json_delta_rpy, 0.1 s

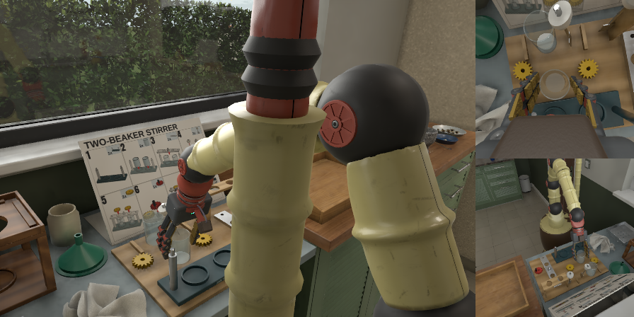R 560 194 62, 35 13 -93, 35 -94 0, 69. Base. Camera -194 260 601, 89 -25 -38, -25 -97 4

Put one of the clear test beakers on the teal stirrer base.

{"arm": {"position": {"x": -0.3, "y": -0.4, "z": 0.0}, "rotation": {"roll": -0.1, "pitch": 0.2, "yaw": 0.0}, "grip": 0.33}}
